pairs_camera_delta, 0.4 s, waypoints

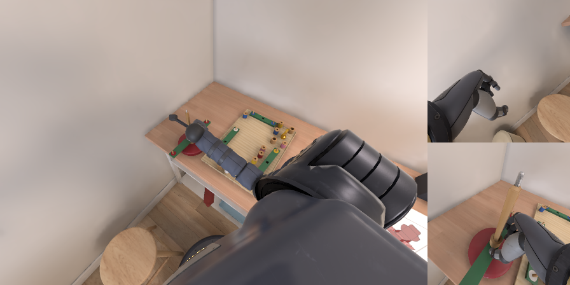R -111 -44 819, -38 39 84, 41 -74 53, 26, tips 15 18 124, 15 76 125, 7 43 72, -10 41 62, -22 40 56. L -498 398 359, -16 40 90, 62 75 -22, 26, tips 15 -18 124, 15 -75 126, 7 -44 74, -10 -40 66, -22 -39 60. Base. Head -40 54. Camera 727, 0 -59 -81

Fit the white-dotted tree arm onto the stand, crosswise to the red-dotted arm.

R: position x=+0 y=-12 z=-17 rotation rx=+0.0 ry=-0.6 rz=-0.8 grip=+1 thumb thumb_x=+0 thumb_y=-1 thumb_z=+0 index index_x=+0 index_y=+0 index_z=+0 middle middle_x=+0 middle_y=+1 middle_z=+2 ring ring_x=+0 ring_y=+0 ring_z=+2 little little_x=+0 little_y=+0 little_z=+1 | L: position x=+0 y=+0 z=+0 thumb thumb_x=+0 thumb_y=+0 thumb_z=+0 index index_x=+0 index_y=+0 index_z=+0 middle middle_x=+0 middle_y=+0 middle_z=-1 ring ring_x=+0 ring_y=+0 ring_z=+0 little little_x=+0 little_y=+0 little_z=+0 | base forward=+0 left=+0 turn_left=+0.0 | head pan=+0.1 tilt=+0.0
